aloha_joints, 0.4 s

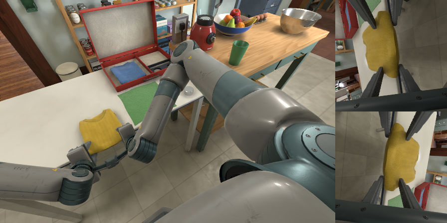R joints 83 21 -127 134 10 -94 38, 537 -70 20, 77 10 -63, 63 -1 78, 46. L joints 83 20 -128 133 10 -93 38, 538 66 20, 77 -11 -63, -63 1 -78, 46. Torso joints 686. Base. Camera 120 -43 608, 54 -36 -76, -55 -83 0
[1.451, 0.355, -2.235, 2.327, 0.169, -1.624, 0.657, 0.36, 1.441, 0.362, -2.224, 2.333, 0.176, -1.641, 0.662, 0.36, 0.686, 0.000, 0.000, 0.000]

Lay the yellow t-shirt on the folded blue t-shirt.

[1.452, 0.357, -2.235, 2.328, 0.170, -1.622, 0.656, 0.22, 1.440, 0.361, -2.223, 2.330, 0.175, -1.642, 0.662, 0.22, 0.686, 0.000, 0.000, 0.000]
